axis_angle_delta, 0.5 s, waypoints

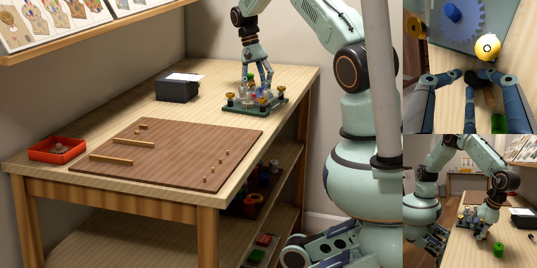R 317 -403 27, -31 16 -94, 83 -43 -35, 36, tips 0 -26 146, 22 13 146, -22 13 146. Base. Camera -100 1387 554, 32 -88 -36, -94 -33 -1

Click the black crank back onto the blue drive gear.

position: -0.2 0.1 -0.5; rotation: -0.78 -0.62 -0.06 0.1; gripper: 2.8; thumb: 0.0 0.4 0.0; index: -0.3 -0.2 0.0; middle: 0.4 -0.2 0.0
base: 0.0 0.0 0.0
